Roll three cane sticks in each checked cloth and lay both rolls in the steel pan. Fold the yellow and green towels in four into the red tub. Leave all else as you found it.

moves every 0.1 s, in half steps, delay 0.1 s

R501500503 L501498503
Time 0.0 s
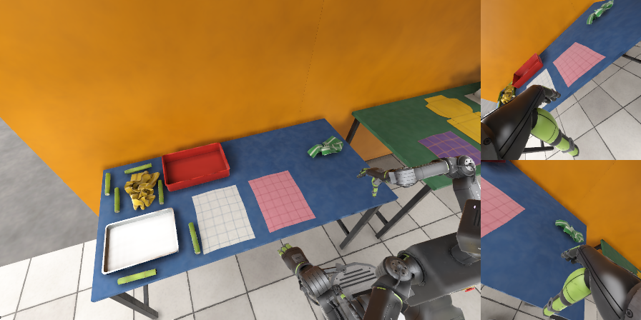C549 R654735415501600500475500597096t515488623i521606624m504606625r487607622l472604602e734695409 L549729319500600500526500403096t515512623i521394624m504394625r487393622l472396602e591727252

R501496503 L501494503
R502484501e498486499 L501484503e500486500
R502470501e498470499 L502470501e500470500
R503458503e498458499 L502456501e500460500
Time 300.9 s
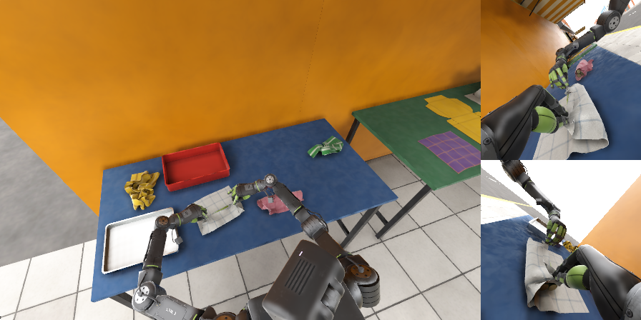C549 R491765410451586490415450484000t515547624i522552626m502546625r488547622l472588610e579742363 L450764389542585531431552450000t514460625i521449626m504451625r488453622l473451609e420727292

R495496507501504498500 L497496507499502504500
R498498506501504498500 L498496506
R501498503 L499498504
hold
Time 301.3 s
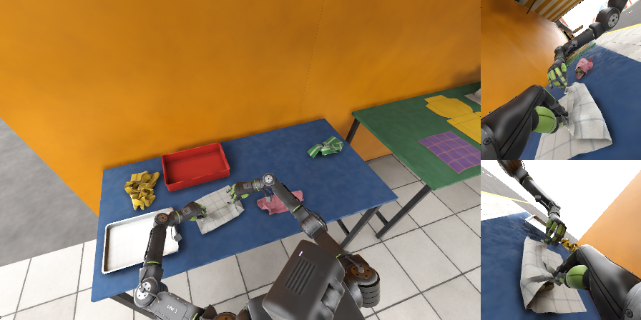C549 R490764412452587492414451487000t515547624i522552626m502546625r488547622l472588610e578740363 L449764391541586529429550450000t513460625i521450626m504451625r488453622l473451609e421726295

hold
hold
R500498500501504498500 L502496501499500502500
R499498504501506498500 L499498504
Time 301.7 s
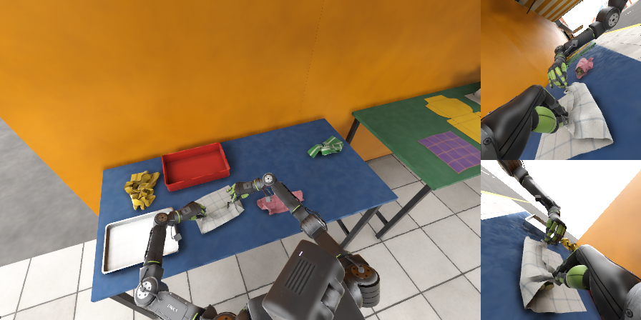C549 R490764412452587492414451487000t515547624i522552626m502546625r488547622l472588610e578740363 L449764391541586529429550450000t513460625i521450626m504451625r488453622l473451609e421726295

R497498507501508498500 L497498507497500503500
R495498509501508496500 L496498509496500505500
R495498509501510496500 L496496509498500506500
R495498509500510496500 L496498509498500506500
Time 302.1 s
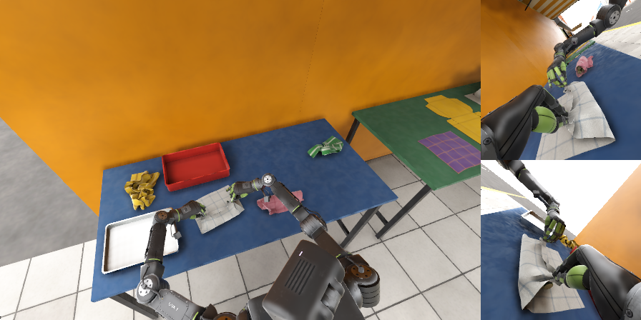C549 R489764414453588495412453491000t515547624i522552626m502546625r488547622l472588610e578740363 L448764393539588527428548449000t513460625i521450626m504451625r488453622l473451609e422726297

R495500507500510496500e500492504 L496498509498502506500
R495498509501510496500 L496498511496502505500
R496498509501510496500 L496500511
R495498509501510496500 L496498509499500504500
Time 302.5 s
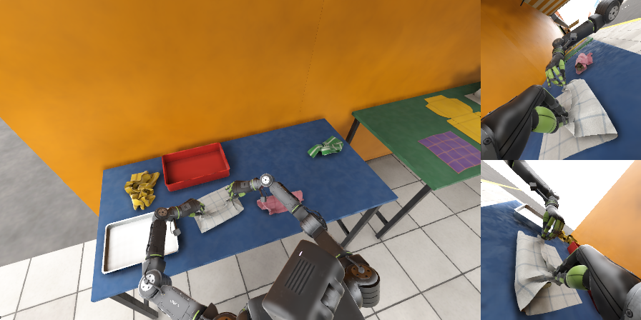C549 R487765417457590500410457499000t515547624i522552626m502546625r488547622l472588610e578739364 L446765395536590525426544449000t513460625i521450626m504451625r488453622l473451609e424724302

R495498507501510496500 L495498507498500506500
R496498505499508497500 L497498507
R499498504499506497500 L500498506499500504500
R499498502501504498500 L499496504
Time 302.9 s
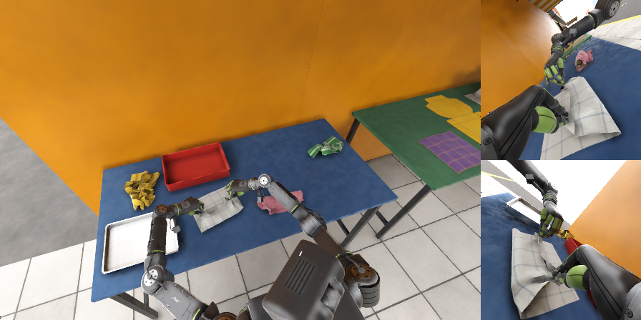C549 R486765419459591502409459505000t515547624i522552626m502546625r488547622l472588610e577738364 L445765397534591523425541448000t513460625i521450626m504451625r488453622l473451609e426723305

R502498501
hold
hold
hold
R500500500 L502500501497500501500
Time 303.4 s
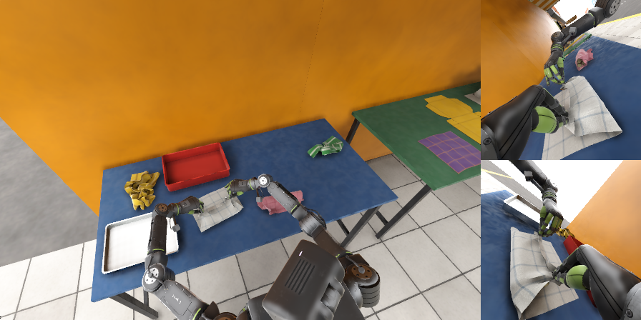C549 R486765419460591503409460506000t515547624i522552626m502546625r488547622l472588610e577738364 L444765398533592523425540448000t513460625i521450626m504451625r488453622l473451609e426723305

R499502502499502497500 L501502503497500503500
R497504503498502493500 L502504505496500505500
R494506504499502491500 L500506506495500507500
R494506504501504492500 L500506506495500507500
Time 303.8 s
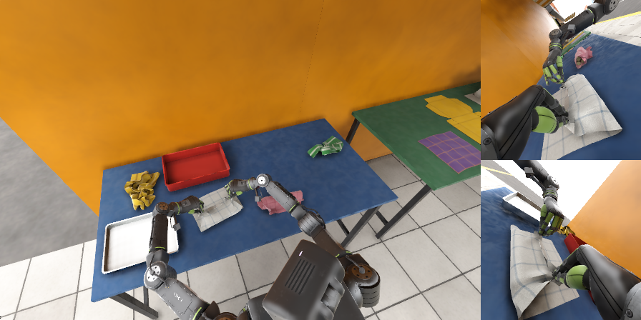C549 R485767420463593503407463507000t515547624i522552626m502546625r488547622l472588610e575737364 L444766399531593520424537447000t513460625i521450626m504451625r488453622l473451609e427722307

R496508505501504492500 L500508506497500507500
R497510503499504491500 L500510504497500507500
R497510501498504493500 L501510503495500509500
R500512500500502494500 L502510501495500509500
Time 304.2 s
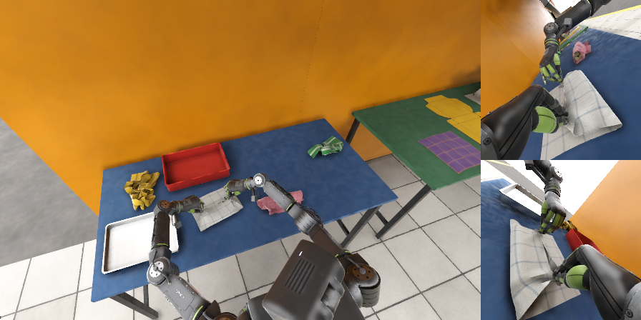C549 R484769422469595503406469510000t515547624i522552626m502546625r488547622l472588610e572734365 L443769400526595518422531446000t513460625i521450626m504451625r488453622l473451609e429722310

R502512501500502496500 L502510501495500507500
R500508500500502496500 L502510501498500506500
R501508498500502496500 L503510499498500506500t505472487i498516493m501508496
R501510496500502496500 L503512497496500505500t505469485i498518492
